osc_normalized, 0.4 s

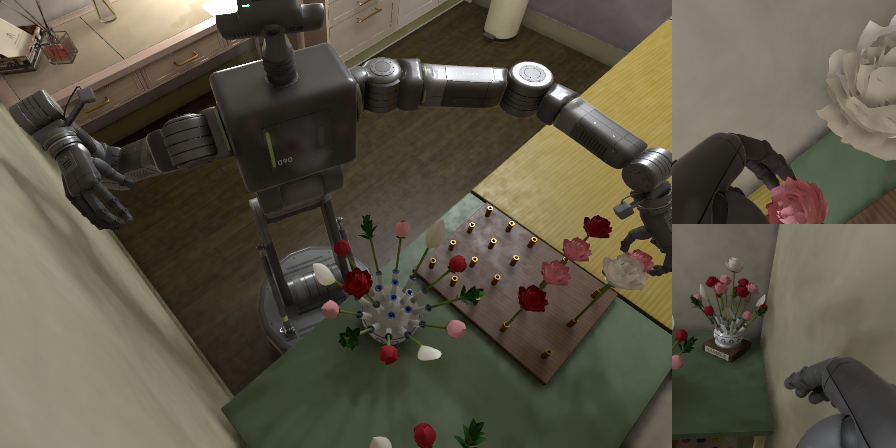R 94 -375 419, 26 44 -86, 96 -10 25, 96, tips 15 -12 123, 21 106 124, 4 106 125, -13 107 122, -28 104 102. L 545 622 236, 1 0 -100, -95 -30 -1, 56, tips 15 -12 124, 24 -83 125, 6 -83 125, -10 -40 59, -21 -41 54. Base. Camera 734 -155 1092, -53 18 -83, 37 93 -3

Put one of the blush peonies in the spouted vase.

[0.003, 0.007, 0.002, 0.000, 0.000, 0.000, -1.00, 0.000, 0.000, 0.000, 0.000, 0.000, 0.000, 0.000, 0.000, 0.000, 0.000, 0.000, 0.000, 0.000, 0.000, 0.000, 0.012, -0.002, 0.284, -0.001, -0.013, 0.000, 0.20, 0.001, -0.044, -0.004, -0.001, 0.036, 0.001, 0.000, 0.029, -0.005, -0.005, -0.011, -0.013, -0.002, -0.007, -0.020, 0.000, 0.000, 0.000]
